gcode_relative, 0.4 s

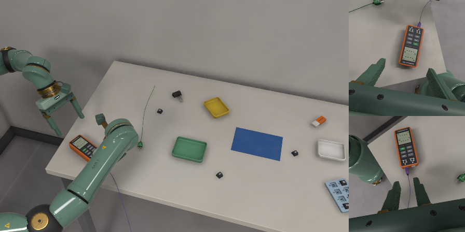R 603 -31 89, -28 41 -87, 83 56 -1, 28. L 514 137 93, 27 -39 -88, -83 -56 0, 88. Base. Camera 618 -767 1041, 19 65 -74, 96 -28 0

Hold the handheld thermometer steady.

T1 G91 G1 X-0.8 Y2.9 Z-4.5
T2 G91 G1 X0.1 Y-3.8 Z-6.2
